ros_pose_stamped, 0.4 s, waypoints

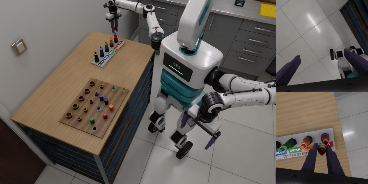R 6 -775 136, 1 0 -100, -100 -3 -1, 25. L 388 326 309, 0 0 -100, 0 -100 0, 128. Base. Camera 865 448 1129, -43 -46 -78, -74 67 1
right_pose: {position: {x: 0.0064, y: -0.7746, z: 0.1356}, orientation: {x: -0.719, y: 0.695, z: -0.003, w: 0.005}}
right_gripper: {position: 0.0245}
left_pose: {position: {x: 0.3877, y: 0.3265, z: 0.3086}, orientation: {x: 1.000, y: 0.000, z: 0.000, w: 0.000}}
left_gripper: {position: 0.1280}
base: {forward: 0.0000, left: 0.0000, turn_left: 0.000}

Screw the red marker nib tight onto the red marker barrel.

right_pose: {position: {x: -0.0030, y: -0.7850, z: 0.1336}, orientation: {x: -0.729, y: 0.685, z: -0.004, w: 0.000}}
right_gripper: {position: 0.0195}
left_pose: {position: {x: 0.3870, y: 0.3272, z: 0.3082}, orientation: {x: 1.000, y: 0.000, z: 0.000, w: 0.000}}
